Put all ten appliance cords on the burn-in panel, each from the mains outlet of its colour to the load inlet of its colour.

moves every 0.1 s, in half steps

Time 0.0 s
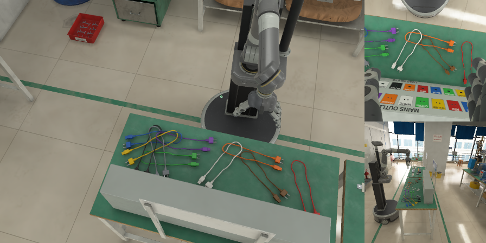C561 R566814429500600500598500482153t500408676i530590678m500590678r470590678e577749527

hold
B500500497
B500500487
B500500474
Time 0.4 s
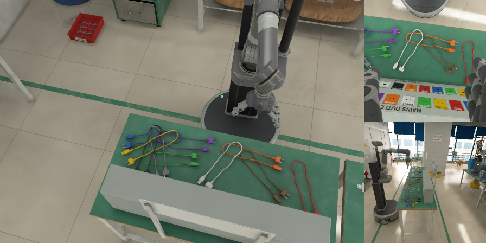C561 R563814429500600500598500479153t500408676i530590678m500590678r470590678e576749527

R497500501 B500500462
R497500501 B500500452
R497500501 B500500443
B500500435
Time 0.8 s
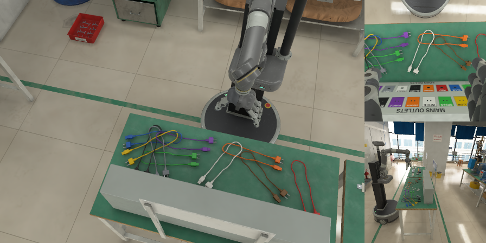C561 R542814434500600500593500465153t500408676i530590678m500590678r470590678e572749528

B500500429
R498500499 B500500426
B500500425
B500500425
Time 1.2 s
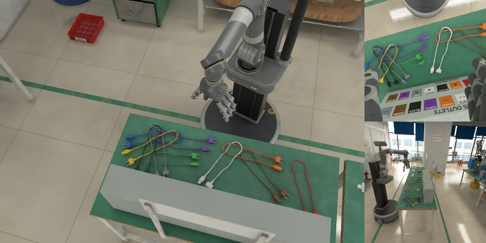C561 R515814446500600500583500444153t500408676i530590678m500590678r470590678e565749531

B500500428
B500500434
B500500441
B500500450
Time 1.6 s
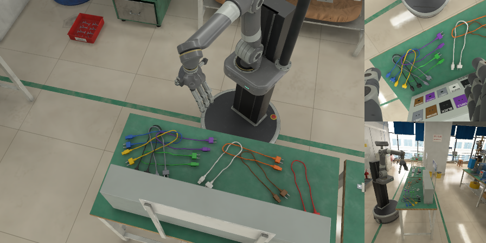C561 R494814462500600500570500429153t500408676i530590678m500590678r470590678e560749535

B500500460
R503500499 B500500472
B500500483
B503500494
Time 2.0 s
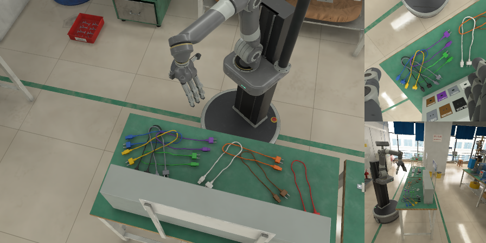C561 R487814469500600500565500424153t500408676i530590678m500590678r470590678e558749537

R503498499 B514500500
R499500497 B529500501
B539500501
B540500500
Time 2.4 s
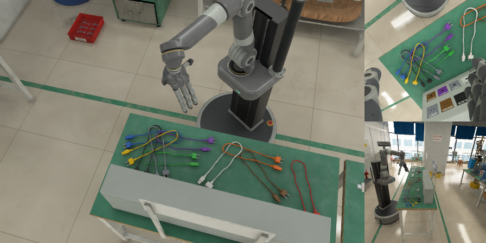C561 R477814460500600500565500424153t500408676i530590678m500590678r470590678e550749530

B530500500
B513500501
B501500511
B498500528
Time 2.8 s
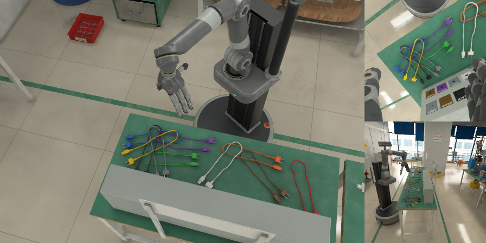C561 R475814455500600500567500425153t500408676i530590678m500590678r470590678e544749525

R503500499 B500500544
R502502496 B500500550
B500500546
R502498501 B500500532
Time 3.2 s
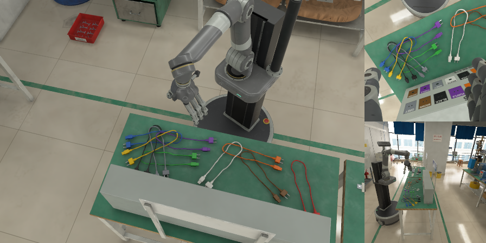C561 R490814442500600500576500435153t500408676i530590678m500590678r470590678e547749522

R498500499 B500500513
R495502502
R497500503
hold
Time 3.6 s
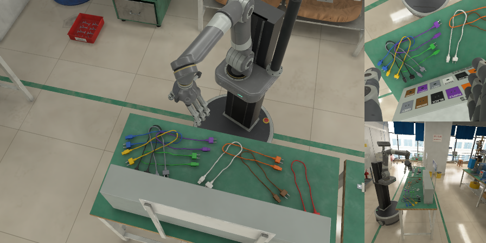C561 R490814441500600500577500436153t500408676i530590678m500590678r470590678e548749521

hold
hold
hold
R500498500
R500492500e500492500
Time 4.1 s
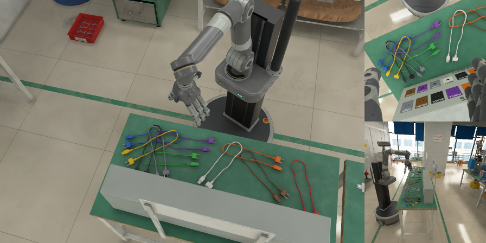C561 R490813441500600500577500436153t500408676i530590678m500590678r470590678e548749521

R500480500e500478500
R500466500e500464500
R500454500e500458500
R500446500e500458500
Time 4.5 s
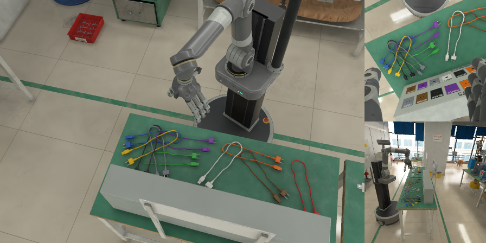C561 R490805441500600500577500436153t500408676i530590678m500590678r470590678e548742521

R500452500e500460500
R500460500e500460500
R500462500e500460500
R500460500e500460500
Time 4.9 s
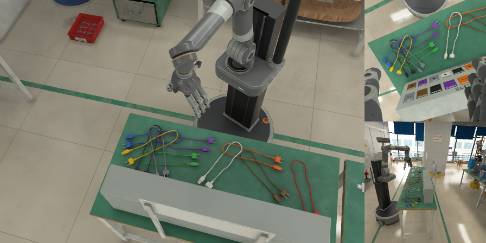C561 R490795441500600500577500436153t500408676i530590678m500590678r470590678e548733521

R500458500e500460500
R500460500e500460500
R499462502e500460500
R499462502e500460500
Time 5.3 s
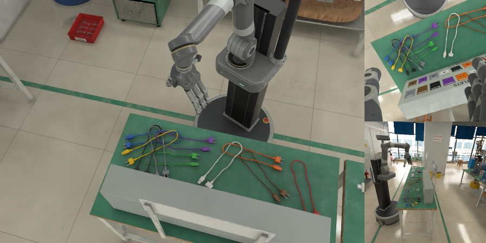C561 R490786441500600500577500436153t500408676i530590678m500590678r470590678e548724521

R500462500e500460500
R500470500e500460500
R500486500e500472500
hold
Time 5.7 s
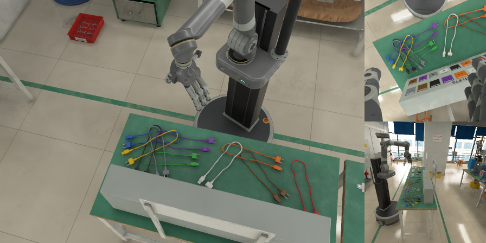C561 R490781441500600500577500436153t500408676i530590678m500590678r470590678e548716521

hold
hold
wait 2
Ri500503499r500503499
Ri500513494r500513494
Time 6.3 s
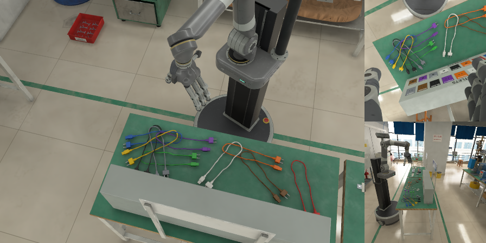C561 R490781441500600500577500436153t500408676i530591678m500590678r470591678e548716521

Ri500520490r500520490
Ri500527483r500527483
Ri500521485r500521485
Ri500513490r500513490
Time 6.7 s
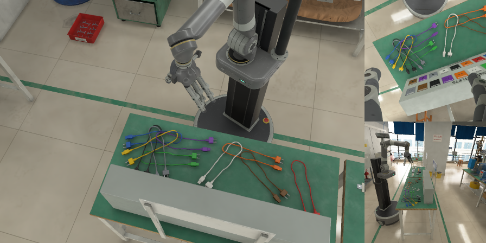C561 R490781441500600500577500436153t500407676i530618663m500590678r470618663e548716521

Ri500507494r500507494
hold
Rt500501500m500499500
R514508497500494500500t500509500m500491500
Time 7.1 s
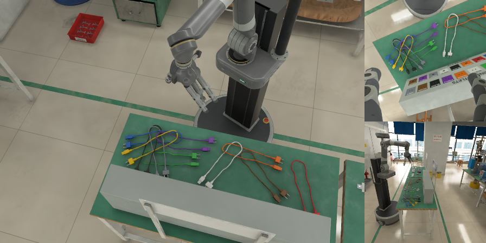C561 R490781441500600500577500437153t500408676i530625657m500589678r470625657e548716521

R536522491497486501500t500512500m500488500
R554532486497478503500t500511499m500489499
R561536485497476503500t500509499m500490499
R558538486497476503500t500507500m500489500
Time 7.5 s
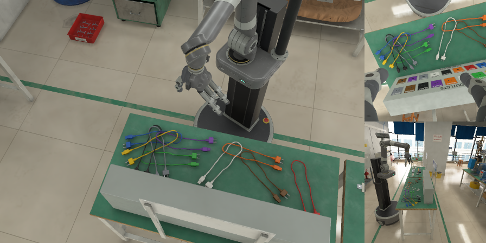C561 R502789438498600498587500450128t500422676i530625657m500573678r470625657e552715524

R556536485495476502500t500507500m500488500
R558536486496476500500t500507500m500488500
R560536486496474500500t500507500m500488500
R559538484496474500500t500508500m500488500
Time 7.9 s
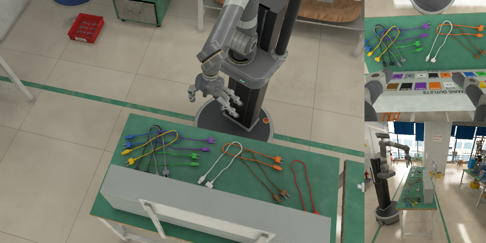C561 R515797435498600494595500468105t500430676i530625657m500558678r470625657e556715528

R558538486496476500500t500508499m500488500
R558536486496476500500t500509499m500488500
R558536486496476500500t500509500m500488500
R556538485496476500500t500510500m500488500
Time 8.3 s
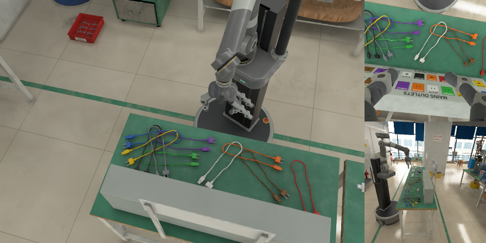C561 R528806432499600491599500486081t500440676i530625657m500543678r470625657e559715529

R558538486494476500500t500510500m500488500
R558538486494476500500t500510500m500488500
R558536486496474500500t500511500m500488500
R556536485496474500500t500512500m500488500
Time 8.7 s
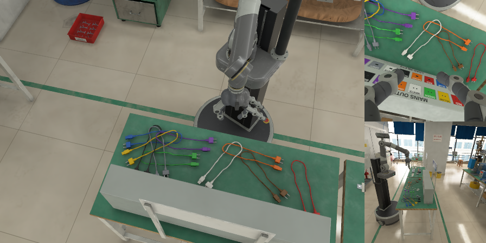C561 R541814428500599488600500505054t500452676i530625657m500529678r470625657e559715529

R556538485494476498500t500512500m500490500
R558538486494476498500t500512500m500495500
R558538486494476498500t500512500m500497500
R558536486494476498500t500512500
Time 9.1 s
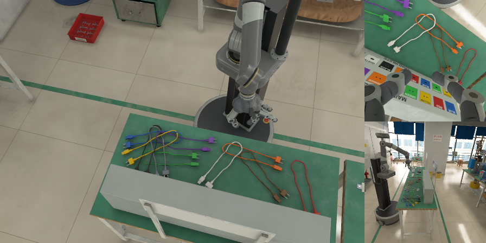C561 R554823425504599485597500524033t500465676i530625657m500522678r470625657e559715526

R556536485496476498500t500512500
R556536485496476498500t500504499i500499501m500493498r500499501
R556538485494474498500t500514495i500494505m500475490r500494505
R558538486494474498500t500503499i500499500m500497499r500499500
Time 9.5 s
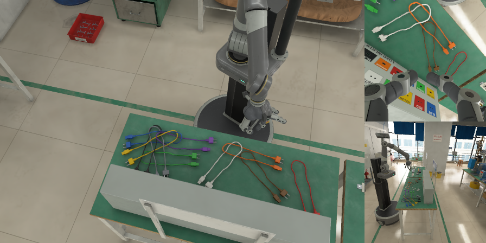C561 R567831422508598483591500542007t500477674i530622659m500507673r470622659e557716521

R558538486494476498500t500513496i500497503m500487494r500497503
R556536485495476496500t500499502i500504497m500514505r500504497
R556536485495476496500
R556538485495476496500
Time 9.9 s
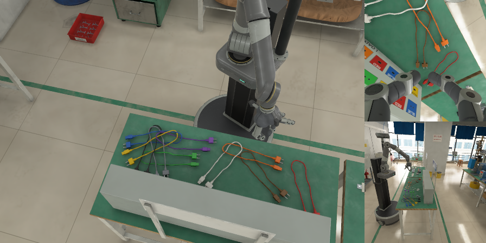C561 R580840418513597482581500558015t500479675i530625657m500517677r470625657e555717513

R558538486497476497500
R555540484497476497500t500499501
R552544485495474496500
R547550487495474496500
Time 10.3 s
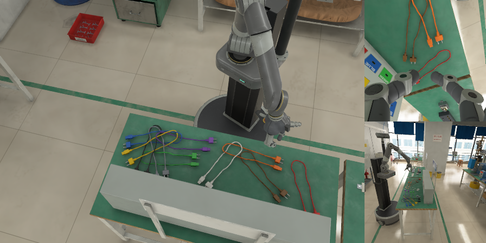C561 R592850415519597483569499573020t500477676i530625657m500520678r470625657e553721501

R539556490495476496500
R529562493497476497500
R519566495497476497500
R510568496495476496500
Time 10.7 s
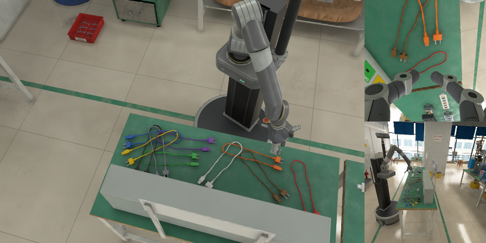C561 R599864414524596485553499584020t500477676i530625657m500520678r470625657e550727488

R503570499498476495500
R500570500498476495500
R498570499498476495500
R498570499498476495500
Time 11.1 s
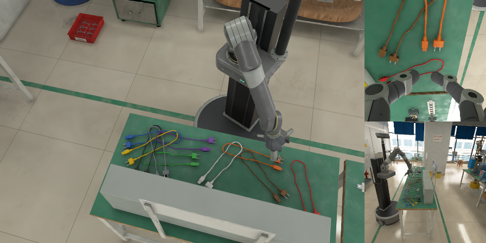C561 R599880413530595489537499593020t500477676i530625657m500520678r470625657e542737475

R498570499497476497500
R497572501497476497500
R497572501500476496500e456568451
R498570499500476496500e448578454
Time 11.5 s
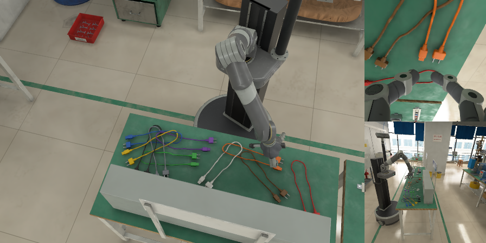C561 R598896413535594495518499598020t500477676i530625657m500520678r470625657e534751463

R498570499498476495500e454578459
R500564500499480497500e463572465
R500554500499486497500e474560474
R498538499499492497500e489538485
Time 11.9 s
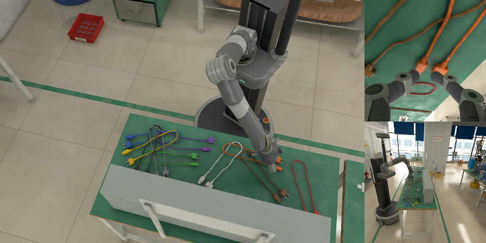C561 R598909413538593499504499600020t500477676i530625657m500520678r470625657e526767455

Re498514495
hold
hold
R500502500
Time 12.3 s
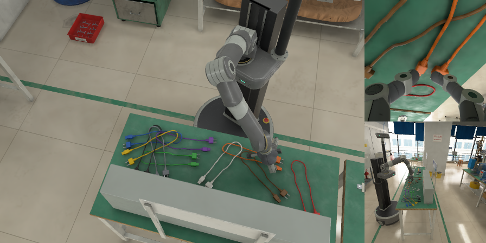C561 R598910413538593499504499600020t500477676i530625657m500520678r470625657e525769454

R506510492500504504500
R511518485501506507500
R514520487500506504500
R509520493501504503500t500498500m500503500
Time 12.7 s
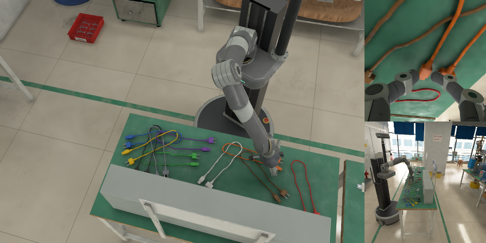C561 R601914411535594499507499600020t500477676i530625657m500520678r470625657e531770452

R503514497
R501510503t500496500m500504500
R502510505
R502510505m500502500
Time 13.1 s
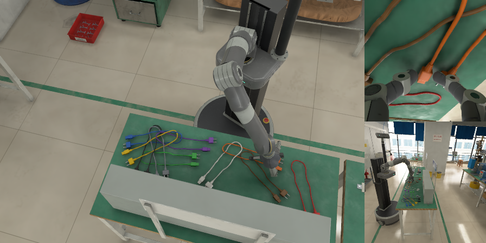C561 R601916411534594499508499600027t500474676i530625657m500524678r470625657e533772450

R500510504
R501510503
hold
Rt500499500
hold
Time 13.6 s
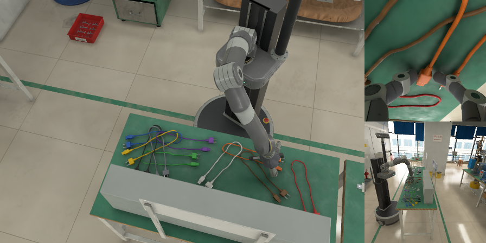C561 R601918411534594498508499600028t500474676i530625657m500525678r470625657e533772450

hold
R501502503
Rt500503500m500496500
Rt500504500m500495500
R501502503
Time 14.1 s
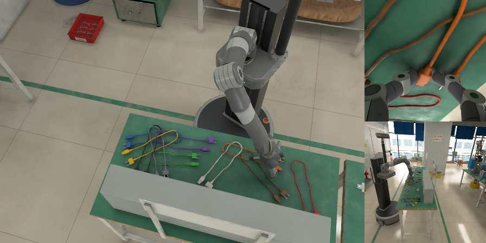C561 R601918412534594498508499600024t500475676i530625657m500522678r470625657e534772450

Rt500504500m500495500
Rt500505498i500499500m500491497r500499500
Rt500519492i500496503m500471486r500496503
Rt500532484i500493506m500455472r500493506
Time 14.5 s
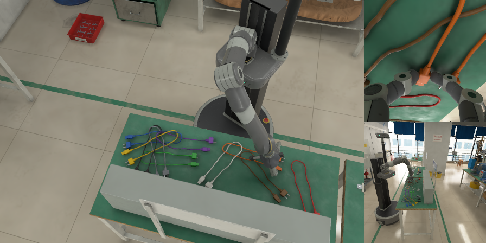C561 R601918412534594498508499600018t500477675i530623658m500518677r470623658e534772450

Rt500535481i500492506m500451467r500492506
R500498500t500533483i500492506m500454471r500492506
R498484499t500527487i500492506m500460477r500492506
R494468498500504500500t500522491i500492505m500467483r500492505
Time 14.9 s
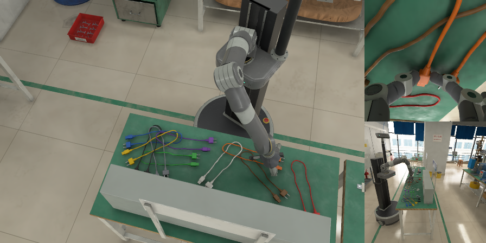C561 R601917412534594499508499600016t500479674i530613666m500517676r470613666e533772450

R475456492500518500500t500517494i500492505m500474489r500492505
R455450483500534500500t500515495i500492505m500477490r500492505
R436448477500546500500t500517493i500492505m500474488r500492505
R424450474501554498500t500521491i500492505m500469485r500492505
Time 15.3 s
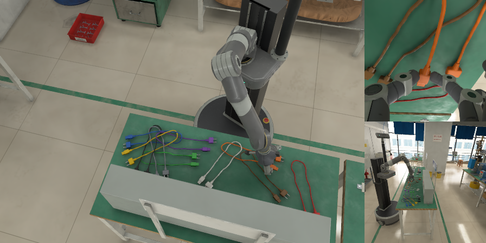C561 R592906408533594490531499595017t500478675i530603672m500518677r470603672e530761457

R418456472499558497500t500525489i500493504m500464481r500493504
R415466470498558499500t500528487m500459477
R414474468500556500500t500531484i500498501m500455472r500498501
R413480465500556500500t500534482m500451468
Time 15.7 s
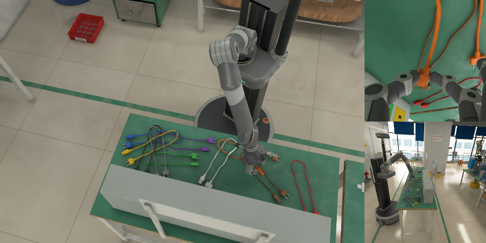C561 R574898401527593477569498572016t500478675i530597676m500517677r470597676e529751465

R411484464498556499500
R412486467497556501500
R412488467499556502500
R413494463499556502500
